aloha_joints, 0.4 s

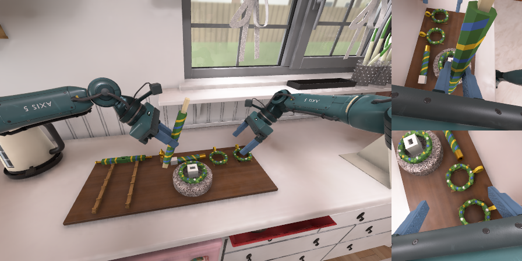R joints 104 28 -126 52 -24 70 94, 611 -173 115, 0 59 -80, 100 1 1, 110. L joints 104 47 -95 102 -61 53 -36, 490 66 206, 16 -67 -72, -99 -12 -10, 21. Torso joints 372. Base. Head 0 31. Camera 119 0 462, 86 0 -51, 0 -100 0
[1.809, 0.813, -1.655, 1.782, -1.070, 0.924, -0.622, 0.19, 1.822, 0.494, -2.193, 0.908, -0.421, 1.214, 1.643, 1.00, 0.372, 0.000, 0.000, 0.000, 0.001, 0.539]

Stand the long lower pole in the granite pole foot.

[1.624, 0.728, -1.557, 1.687, -0.880, 0.677, -0.746, 0.00, 1.826, 0.495, -2.193, 0.910, -0.421, 1.216, 1.645, 1.00, 0.370, 0.000, 0.000, 0.000, 0.002, 0.537]
